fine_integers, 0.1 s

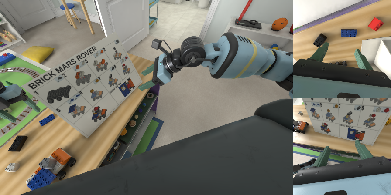R 504 -111 188, 30 67 -68, 91 -41 -1, 73. L 544 394 105, -20 -5 -98, 24 -97 0, 78. Base. Camera 181 -22 544, 54 -17 -82, -30 -95 0
50411,-11076,18828,-21354,-13695,-9247,7339,54352,39385,10506,30739,3700,-3167,7758,0,0,0

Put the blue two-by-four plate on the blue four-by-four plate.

50405,-11081,18828,-21352,-13693,-9247,7339,55124,38145,8997,30171,5793,-3586,7758,-3,1,0
